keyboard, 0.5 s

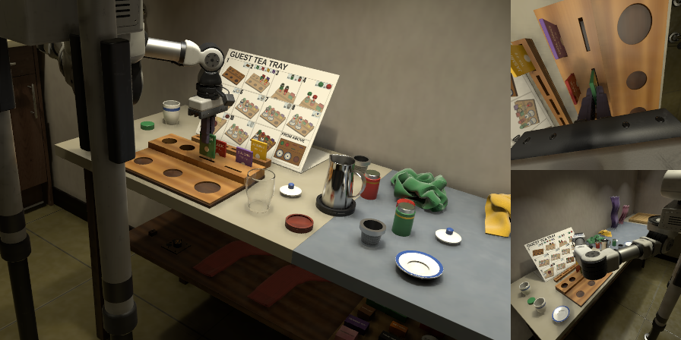R -95 514 1299, 0 100 0, -58 0 -81, 5. Base. Camera 611, 3 42 91, 100 -7 0

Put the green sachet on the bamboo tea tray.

> f31 x5
